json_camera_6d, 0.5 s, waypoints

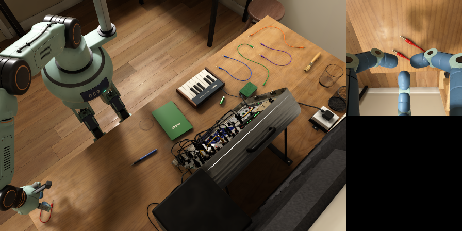R -499 325 993, 3 37 93, 6 93 -37, 20, tips 0 -18 132, 16 9 132, -16 9 132. Base. Camera 1099, -3 -50 -87
{"arm": {"position": [-0.499, 0.325, 0.993], "rotation": [0.998, -0.066, -0.006, 0.059, 0.928, -0.368], "gripper": 0.020, "thumb": [0.000, -0.018, 0.132], "index": [0.016, 0.009, 0.132], "middle": [-0.016, 0.009, 0.132]}, "base": [0.000, 0.000, 0.000]}

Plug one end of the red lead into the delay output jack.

{"arm": {"position": [-0.506, 0.351, 1.029], "rotation": [0.998, -0.068, 0.013, 0.068, 0.927, -0.369], "gripper": 0.020, "thumb": [0.000, -0.018, 0.132], "index": [0.015, 0.009, 0.132], "middle": [-0.016, 0.009, 0.133]}, "base": [0.000, 0.000, 0.000]}
